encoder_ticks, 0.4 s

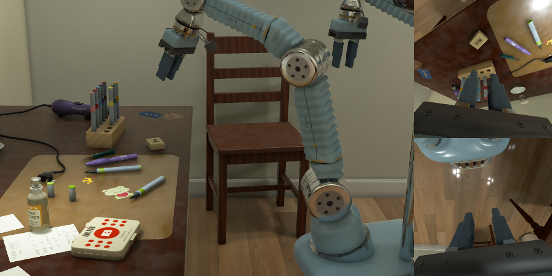R joints -81 22 -35 62 -1 109 41, 313 47 224, 6 6 -100, -8 99 6, 34. L joints 74 -13 31 67 -11 84 -10, 319 562 218, 26 33 -91, -61 79 12, 23. Torso joints 255. Camera -1251 887 555, 92 -26 -31, -27 -96 0
1127,2300,1648,2756,2032,3286,2516,34,2885,1904,2401,2816,1921,3009,1930,23,255

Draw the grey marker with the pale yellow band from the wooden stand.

1098,2276,1696,2838,2027,3090,2450,34,2903,1995,2576,2794,1707,2903,2243,23,255
